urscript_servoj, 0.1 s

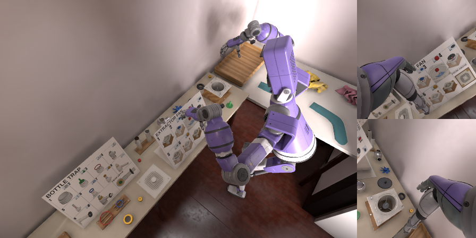R joints 132 78 -72 115 94 -84 22, 446 -300 1182, 0 0 -100, 96 29 0, 96, tips 15 -12 123, 21 106 124, 4 106 125, -13 107 122. L joints 113 76 -50 115 91 -90 22, 446 300 1182, 0 0 -100, -96 30 0, 96, tips 15 12 123, 21 -106 124, 4 -106 125, -13 -107 122. Torso joints 434. Base. Camera 226 876 2097, 27 -50 -82, -89 -45 -2
servoj([2.2993, 1.3690, -1.2597, 2.0129, 1.6429, -1.4688, 0.3874]) # right
rq_move(0) # right
set_thumb([0.015, -0.012, 0.123]) # right
set_index([0.021, 0.106, 0.124]) # right
set_middle([0.004, 0.106, 0.125]) # right
set_ring([-0.013, 0.107, 0.122]) # right
servoj([1.9683, 1.3234, -0.8765, 2.0116, 1.5912, -1.5656, 0.3891]) # left
rq_move(0) # left
set_thumb([0.015, 0.012, 0.123]) # left
set_index([0.021, -0.106, 0.124]) # left
set_middle([0.004, -0.106, 0.125]) # left
set_ring([-0.013, -0.107, 0.122]) # left
set_torso([0.434])
set_base([0.000, 0.000, 0.0000])

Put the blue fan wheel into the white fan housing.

servoj([2.3003, 1.3642, -1.2598, 2.0139, 1.6407, -1.4710, 0.3922]) # right
servoj([1.9656, 1.3268, -0.8765, 2.0082, 1.5930, -1.5619, 0.3835]) # left
set_base([0.004, 0.016, -0.0123])
